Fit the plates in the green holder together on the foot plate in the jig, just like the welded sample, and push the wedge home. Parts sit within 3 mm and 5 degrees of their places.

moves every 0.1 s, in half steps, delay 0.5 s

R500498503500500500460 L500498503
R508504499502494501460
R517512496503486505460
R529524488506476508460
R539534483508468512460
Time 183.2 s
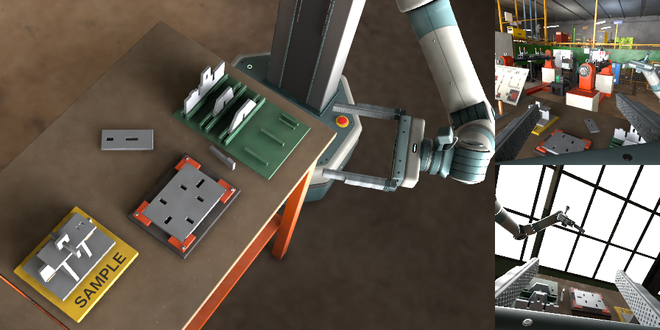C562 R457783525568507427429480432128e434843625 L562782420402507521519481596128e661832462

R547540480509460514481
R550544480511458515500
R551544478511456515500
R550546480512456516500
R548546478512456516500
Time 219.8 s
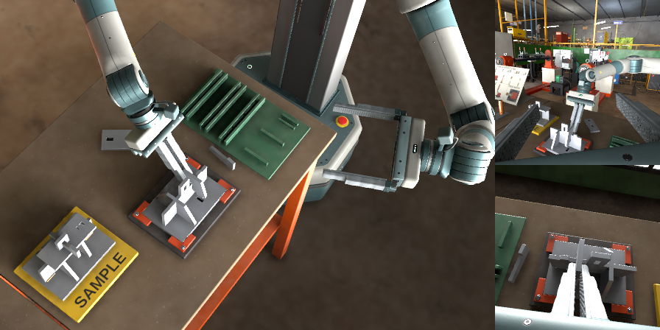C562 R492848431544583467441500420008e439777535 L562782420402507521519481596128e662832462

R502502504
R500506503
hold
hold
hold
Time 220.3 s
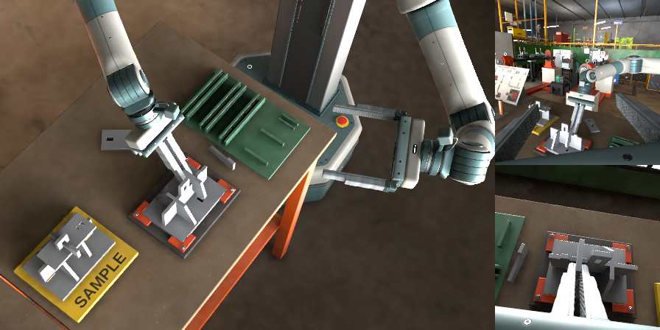C562 R492848431544583466440499420008e438778536 L562782420402507521519481596128e662832462

hold
R500508503
R500518503
R500522503
R500520503
R500516503
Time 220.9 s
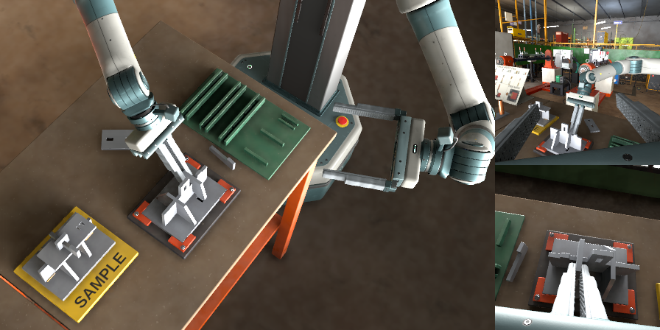C562 R492850431544583466440499420008e439779535 L562782420402507521519481596128e662832462

R500514503
R500510503
hold
hold
hold
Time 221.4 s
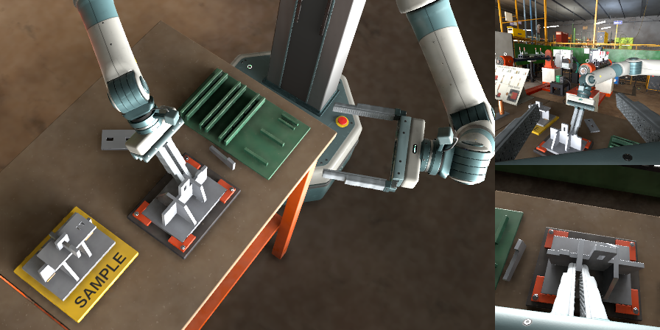C562 R492854431544583467440499420008e439781535 L562782420402507521519481596128e662832462

R502502501500500500518
hold
hold
R499498504
R495484509e501488496
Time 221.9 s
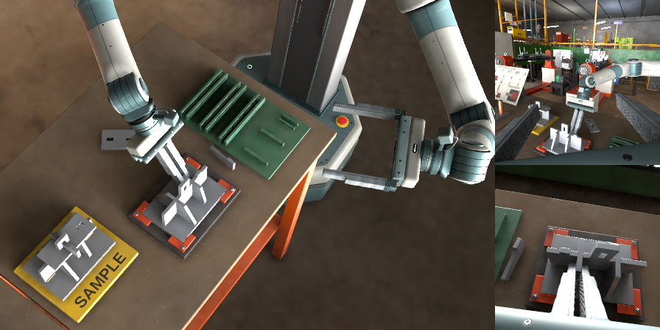C562 R492855431545583466440499420008e439782535 L562782420402507521519481596128e662832462

R488462514
R479432518
R470408525
R457404537500492500540
R441424552500482497540
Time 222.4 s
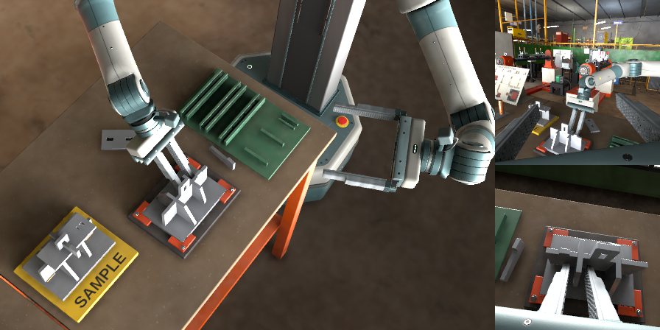C562 R492855431545583466440500420026e439782535 L562782420402507521519481596128e662832462

R430460564500470494540
R422498570498462493515
R421522572497456492500
R421534575497454492500
R424538574498452490500
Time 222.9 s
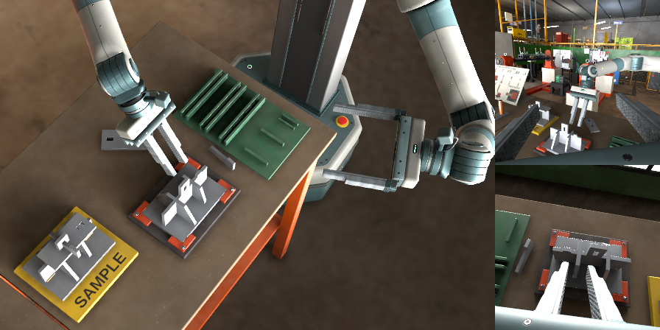C562 R485840437546583467443499418062e433773541 L562782420402507521519481596128e662831462

R423540576498454490500
R423540576499454492500
R424538572499456492500
R433534564498460493500
R447524552500468494500
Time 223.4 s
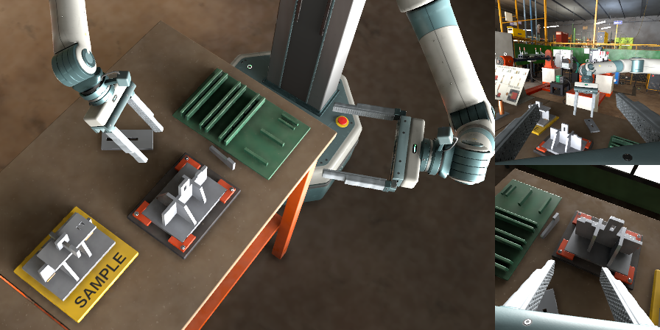C562 R469843451558580482470500405077e428782549 L562782420402507521519481596128e662831462

R466516536500478497500
R482508521
hold
hold
hold
